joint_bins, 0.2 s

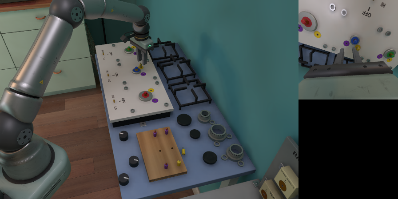R joints -1 48 -12 71 10 62 9, 677 -65 137, 0 0 -100, 35 94 0, 26. Torso joints 558. Base. Camera -192 -582 854, 63 35 -69, 48 -88 0

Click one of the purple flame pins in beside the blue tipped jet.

134 113 125 160 129 112 126 61 128 128 128 128
